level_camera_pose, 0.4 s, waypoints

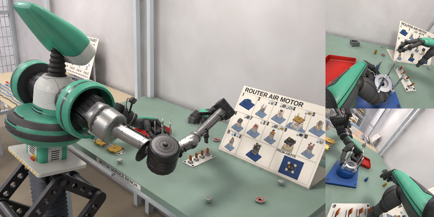R 162 603 1390, -10 94 32, -28 -33 90, 96, tips 15 -12 123, 21 106 124, 4 106 125, -13 107 122, -28 104 102. L -1 658 1443, 61 60 -53, -66 0 -75, 34, tips 15 -12 124, 16 -77 125, 6 -45 63, -10 -43 56, -22 -41 51. Base. Camera 722, 0 34 94, 100 -1 0
R540651597490594532472467590096t500500500i500500500m500500500r500500500l500500500 L500664611561560447434500425034t500500500i500500500m500500500r500500500l500500500 B500500500

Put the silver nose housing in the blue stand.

R540651597490595531472467590096 L500664611561560447435499424039t500504500i500498500r500501500
